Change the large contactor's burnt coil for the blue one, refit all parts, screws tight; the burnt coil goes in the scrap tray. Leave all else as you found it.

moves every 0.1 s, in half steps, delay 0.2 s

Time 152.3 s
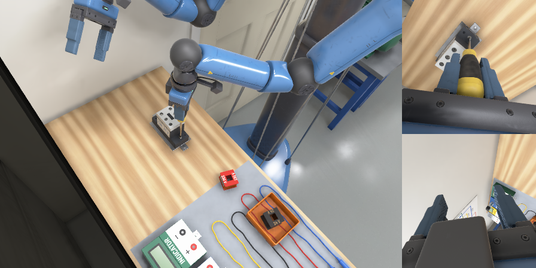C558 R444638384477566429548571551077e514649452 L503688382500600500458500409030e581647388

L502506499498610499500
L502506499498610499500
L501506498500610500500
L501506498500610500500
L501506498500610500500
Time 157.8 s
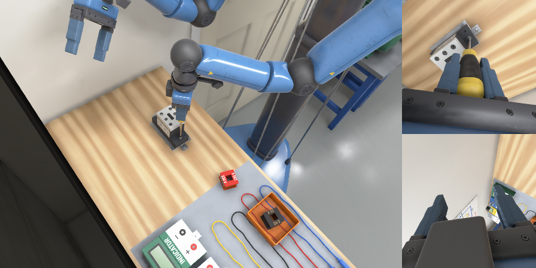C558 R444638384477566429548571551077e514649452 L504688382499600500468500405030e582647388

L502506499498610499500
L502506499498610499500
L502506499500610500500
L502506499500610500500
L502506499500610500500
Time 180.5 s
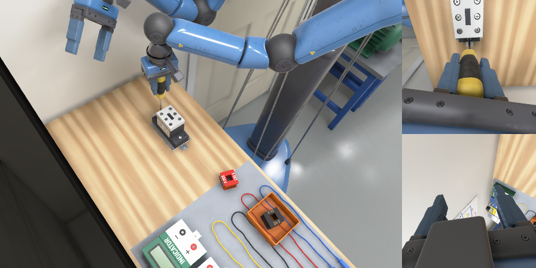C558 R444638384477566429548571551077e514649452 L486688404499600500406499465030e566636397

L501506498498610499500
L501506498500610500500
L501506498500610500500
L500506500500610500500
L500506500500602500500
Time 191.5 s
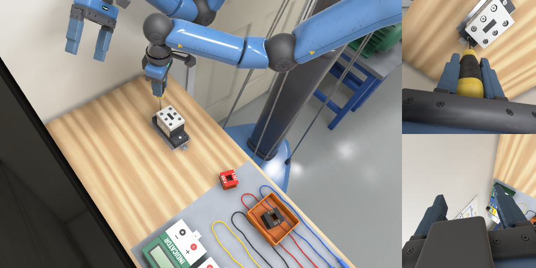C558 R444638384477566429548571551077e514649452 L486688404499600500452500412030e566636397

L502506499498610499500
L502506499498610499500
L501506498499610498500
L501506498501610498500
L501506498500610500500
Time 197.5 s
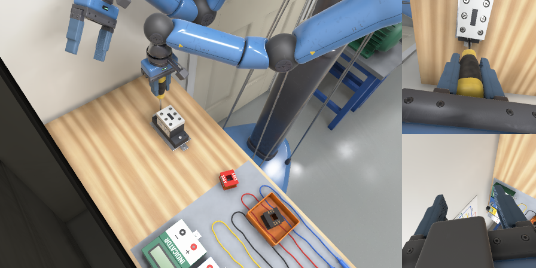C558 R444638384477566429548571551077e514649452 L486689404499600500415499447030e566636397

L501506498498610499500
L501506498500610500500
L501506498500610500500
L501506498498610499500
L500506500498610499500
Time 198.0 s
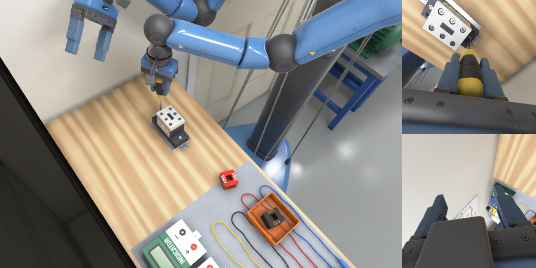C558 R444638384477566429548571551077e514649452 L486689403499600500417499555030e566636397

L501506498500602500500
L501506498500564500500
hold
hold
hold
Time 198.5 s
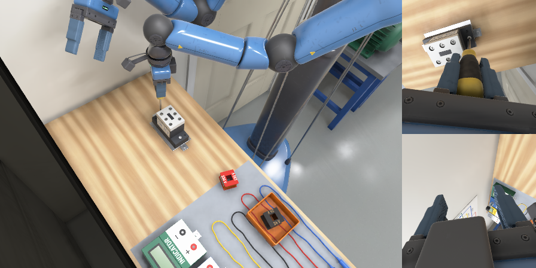C558 R444638384477566429548571551077e514649452 L486689403500600500480499598030e565635397

L502500501
L502494501500494500500
L500494500501456498500
L500496500501414498500
L502498501500396500500
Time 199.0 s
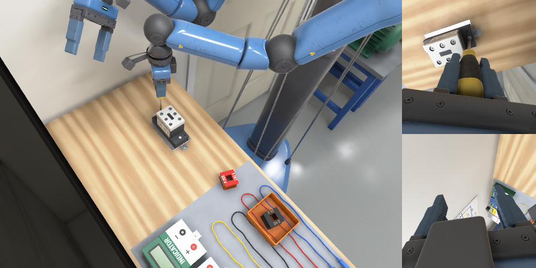C558 R444638384477567429548571551077e514649452 L486688403500600500467500595030e565635397

L502498501500392500500
L502498501500392500500
L499498502500392500500
L499500502500392500500
L500500500500392500500
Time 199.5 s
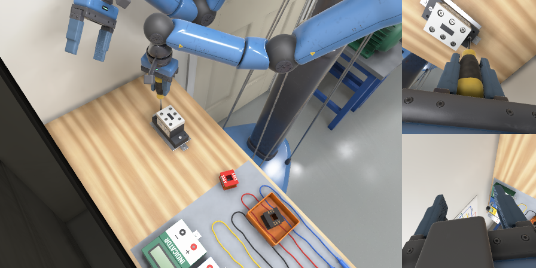C558 R444638384477566429548571551077e514649452 L486688403500600500405499531030e566636397

L502500501500392500500
L501498502501392498500
L499498502501392498500
L500498500500392500500
L500500500500392500500
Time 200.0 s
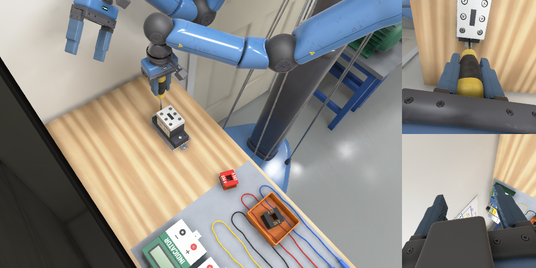C558 R444638384477566429548571551077e514649452 L486688404500600500425500434030e566636397

L500500500500392500500
L500498500500392500500
L500498500500392500500
L500498500500392500500
L500500500500392500500
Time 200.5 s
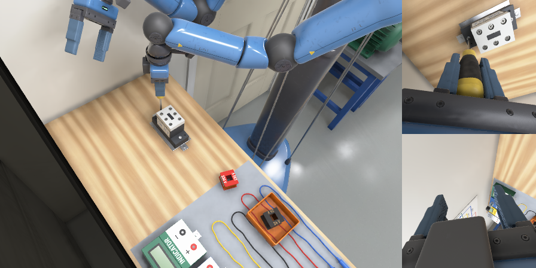C558 R444638384477566429548571551077e514649452 L486688404500600500519500402030e565635397

L500500500500392500500
L500498500500392500500
L500498500500392500500
L500500500500392500500
L501500498500392500500
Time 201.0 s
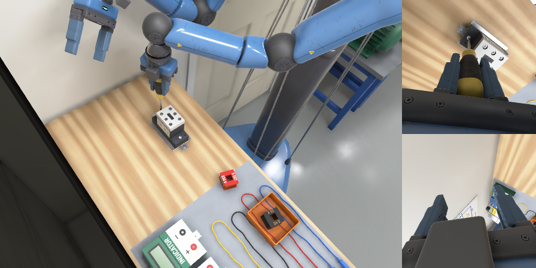C558 R444638384477566429548571551077e514649452 L486688404500600500594500467030e565635397

L501500498500400500500
L500504500500438500500
L502510501500486500500
L502508501500538500500
L502508501500578500500
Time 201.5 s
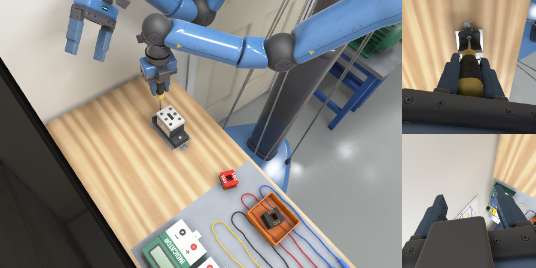C558 R444638384477566429548571551077e514649452 L485688403500600500590500543030e565635397

L502508501500596500500
L502506501500600500500
L502506501500600500500
L502506501500600500500
L502506501500600500500
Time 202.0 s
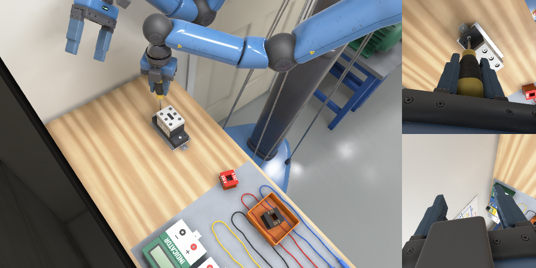C558 R444638384477566429548571551077e514649452 L485689404500600500595500469030e565635397

L502506501500600500500
L502506501498600499500
L502506501498596499500
L502506501501562498500
hold
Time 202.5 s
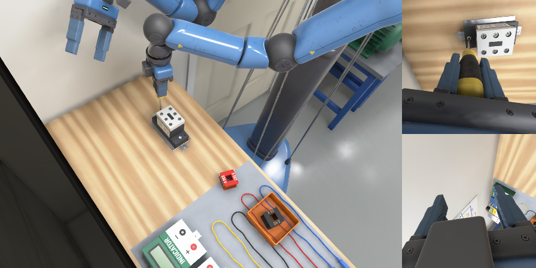C558 R444638384477566429548571551077e514649452 L486689404499600500525500403030e565635397

hold
L502506501500506500500
hold
L502506501498510499500
L502506501498532499500
L502506501500554500500
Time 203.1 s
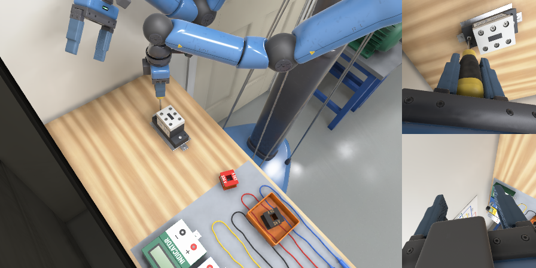C558 R444638384477566429548571551077e514649452 L486689404500600500516500401030e565635397

L502506501500564500500
L502506501500562500500
L502506501500542500500
hold
hold
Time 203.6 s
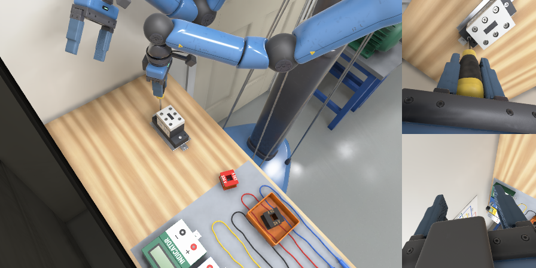C558 R444638384477566429548571551077e514649452 L486689404499600500473500404030e565635397

R500500500500500500480 L499506502501498498500
L499502502501488498500
R498500499 L502488501500488500500
L501468498501494502500
L487446486507494512500
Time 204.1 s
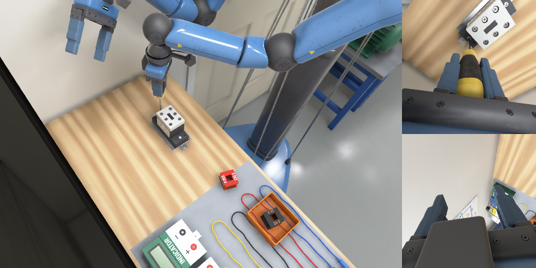C558 R444638384477566429548571551071e514649452 L486688404500600500478500402030e565635397

L476436475511492521500
L468436465516488527500
L465440460519486530500
L466446458522486535500
L466450458523486537500
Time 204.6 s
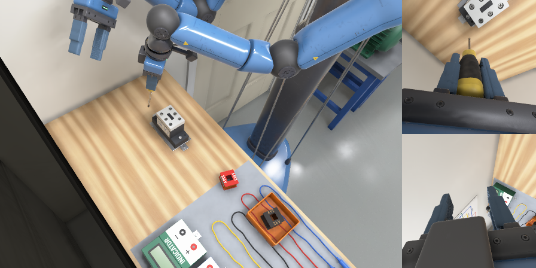C558 R444638384477566429548571551057e514649452 L480673398482598509485507401030e567637393

L467454458525486538500
L465458460529486539500
L465466462532486537500
L463468461532486537500
L458472462532488537500
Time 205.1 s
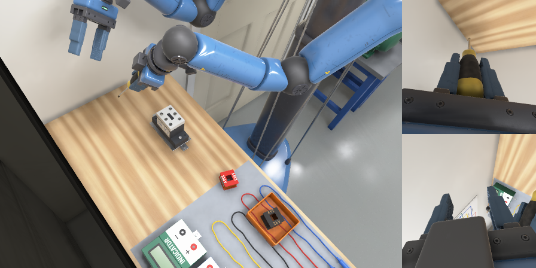C558 R444638384477566429548571551057e514649452 L469660385445578529493531405030e575642382

L454474463532488535500
L451476466531490533500
L446474469529492530500
L441472472528494528500
L441472474524496525500
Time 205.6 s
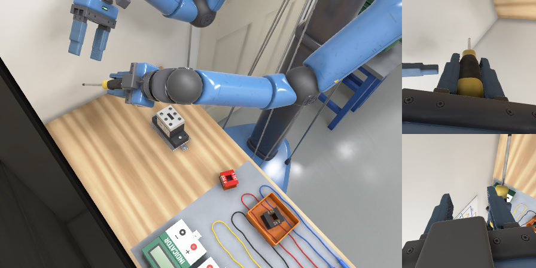C558 R444638384477566429548571551057e514649452 L457653376422548541489553416030e577643377

L453476482518496517500
L468482489510498509500
L484490498505500505500
L496496501501500502500
hold
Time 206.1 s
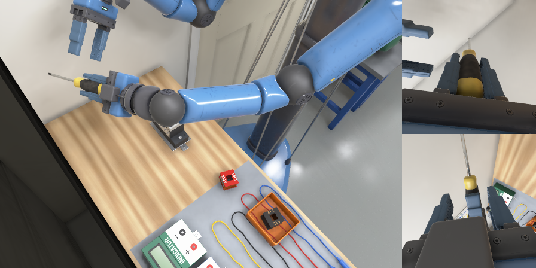C558 R444638384477567429548571551057e514649452 L444647371414526544482565426030e570636372

hold
R495512486
R490528468
R487540455501498498500
R486546449
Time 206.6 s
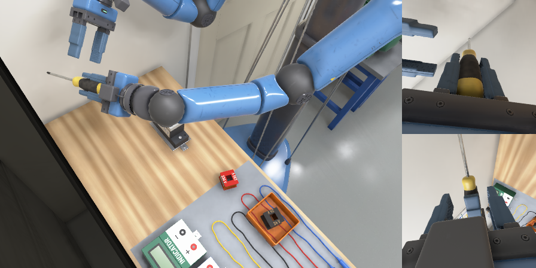C558 R443641380477567429548571551057e514649451 L444647371414526544482565426030e570636372

R488536458
R493522473
R497510489
hold
R501498502
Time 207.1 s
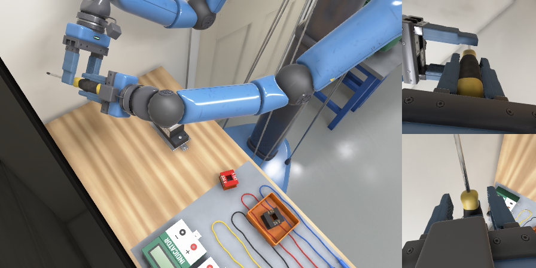C558 R440650371478567429548571552057e514648448 L444647371414526544482565426030e570636372

hold
hold
hold
R502500501500500500460
R502500501500500500460
R500498500500500500460 L502498501
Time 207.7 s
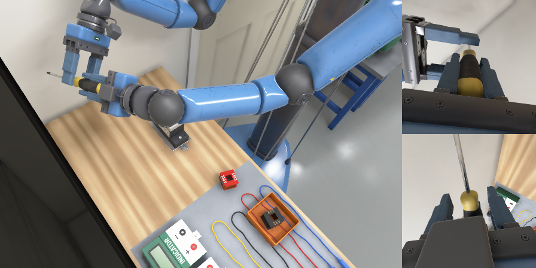C558 R440650371478567429548571552057e514648448 L444647371414526544482565426030e570636372

R500498500
R502498501500500500460
R502500501500500500467
hold
hold
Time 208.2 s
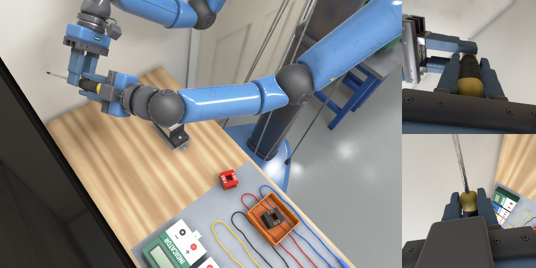C558 R440650371478567429549571552027e514648448 L444647371414526544482565426030e570636372

hold
hold
R500498500 L500498500500500500524
hold
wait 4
L507498498
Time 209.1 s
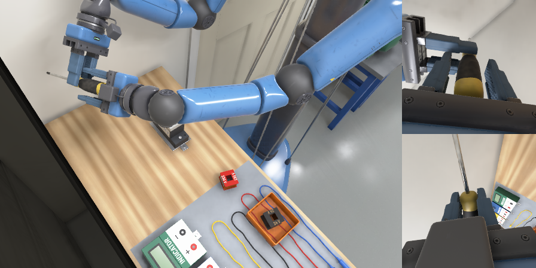C558 R440650371478567429548571552027e514648448 L444647371414526544482565426054e570636372

L519494492
L536490482
L555482473
R501508502503494505500 L569478466
R500526506511484515500 L571478465
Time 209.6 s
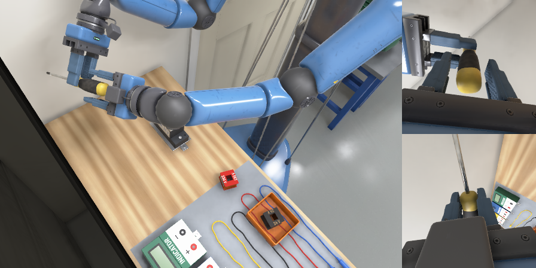C558 R440650371478567429549571552027e514648448 L452645367414526544482565426054e575640371

R497546510523468529500 L561482471
R495564513534448542500 L542486480
R494574517541434550500 L521492489
R494574517543426549500 L505498495
R494568517544422545500
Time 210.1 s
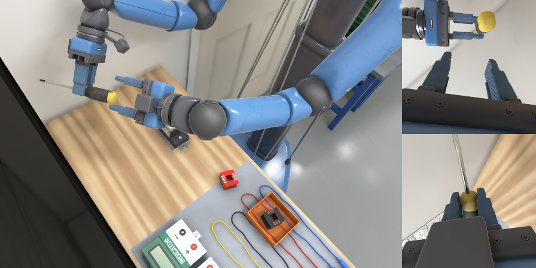C558 R439662373481576437510565575027e514648448 L466640360414526544482565426054e584645370

R495562517541420542500 L500498500
R498558516540418537500
R498558514539414533500
R496558514536412528500
R495560517535410524500
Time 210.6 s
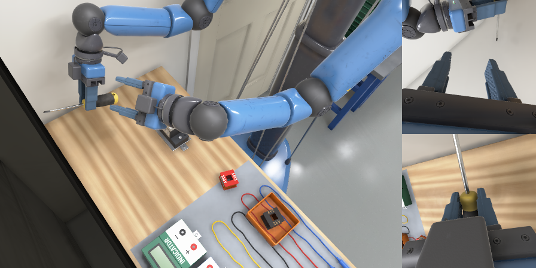C558 R438680378488591459431522569027e511646444 L466640360414526544482565426054e584645370

R495560517534408521500
R495560517533408515500
R495564517530408510500
R495568517528406505500
R496564515524418502500
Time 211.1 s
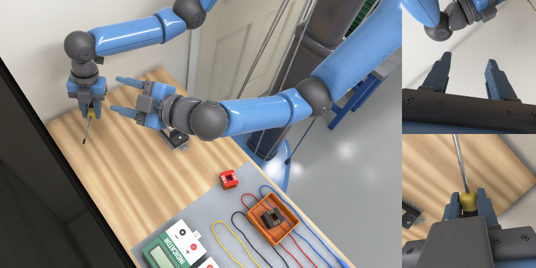C558 R436700383497599487402494481027e504639436 L466640360414526544482565426054e584645370

R497550512516442500500
R500532508509466498500
hold
R499500502502498501500
hold
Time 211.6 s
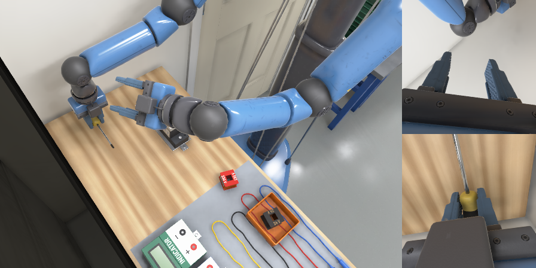C558 R435712386500600500422500438027e498632431 L466641360414526544482565426054e584645370

hold
hold
hold
L501500498
hold
hold
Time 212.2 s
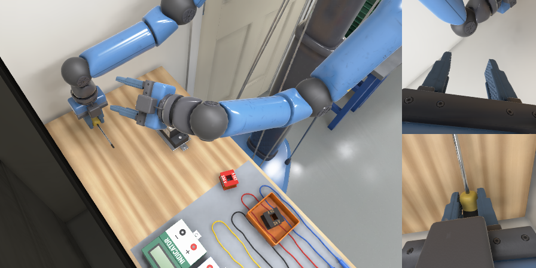C558 R435712386500600501422501438027e498631431 L466641360414526544482565426054e584645370

R502498501
hold
R500500500
R500510500e499512502 L500510500e500510500
R500524500e501530502 L500526500e500528500
R500538500e501542502 L500538500e500540500
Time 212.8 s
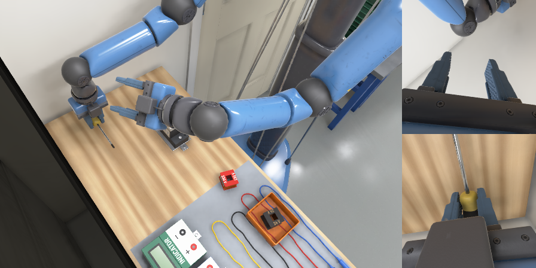C558 R435712386500600501422501438027e498632431 L466640360414526544482565426054e584645370

R500542500e500544500 L500542500e500542500
R500538500e501542502 L500538500e500540500
R500526500e501532502 L502526501e500528500
hold
hold
